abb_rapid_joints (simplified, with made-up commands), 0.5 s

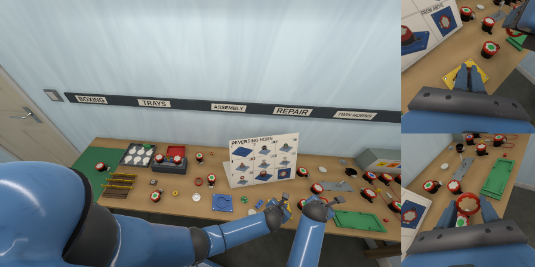R joints 16 2 98 -26 -52 -147, 569 -437 934, 61 -54 -58, -66 -75 0, 52. L joints -53 22 63 -28 -36 -145, 520 -272 890, 67 -45 -59, -55 -83 0, 11. Torso joints 743. Base. Head 20 44. Camera 108 28 1673, 68 25 -70, 34 -94 0
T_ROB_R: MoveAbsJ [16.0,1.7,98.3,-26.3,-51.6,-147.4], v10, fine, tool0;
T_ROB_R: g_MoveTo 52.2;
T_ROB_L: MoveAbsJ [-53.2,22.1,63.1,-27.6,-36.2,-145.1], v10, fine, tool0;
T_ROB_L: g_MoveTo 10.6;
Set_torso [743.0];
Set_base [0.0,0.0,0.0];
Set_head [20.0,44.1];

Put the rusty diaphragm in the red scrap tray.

T_ROB_R: MoveAbsJ [16.0,1.7,98.4,-26.4,-51.7,-147.4], v10, fine, tool0;
T_ROB_R: g_MoveTo 43.6;
T_ROB_L: MoveAbsJ [-51.7,14.8,84.8,-21.6,-51.4,-151.5], v200, fine, tool0;
T_ROB_L: g_MoveTo 7.7;
